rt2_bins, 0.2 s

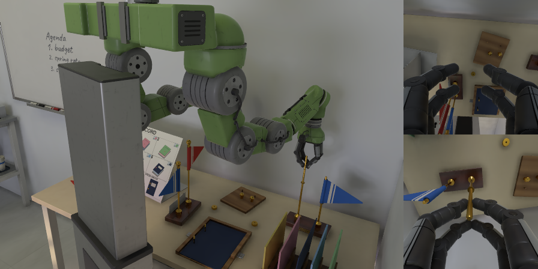R 621 -159 267, 0 -2 -100, -17 99 -2, 2, tips 18 -9 147, 18 9 146, -18 7 146, -18 -5 146. L 548 195 334, 0 0 -100, 35 -94 0, 34, tips 18 25 147, 18 -25 146, -18 -25 146, -18 25 146. Base. Camera -428 -737 815, 62 70 -36, 75 -66 2

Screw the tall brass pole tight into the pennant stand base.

0 128 123 128 128 128 70 255 128 128 128 128 128 128 128 128 128 128 128 128 128 128 128 128 128 128 185 128 128 128 128 128 128 128 128 128 128 128 128 128 128 128
